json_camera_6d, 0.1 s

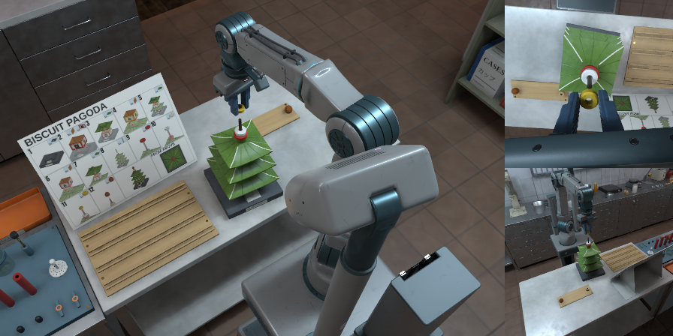R -31 -150 1149, 1 57 82, -74 55 -38, 23. Base. Camera 1195, -1 -58 -82
{"arm": {"position": [-0.031, -0.150, 1.149], "rotation": [0.669, 0.607, -0.430, -0.744, 0.552, -0.378], "gripper": 0.023}, "base": [0.000, 0.000, 0.000]}

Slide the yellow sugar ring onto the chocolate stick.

{"arm": {"position": [-0.031, -0.148, 1.151], "rotation": [0.668, 0.606, -0.432, -0.744, 0.550, -0.380], "gripper": 0.022}, "base": [0.000, 0.000, 0.000]}
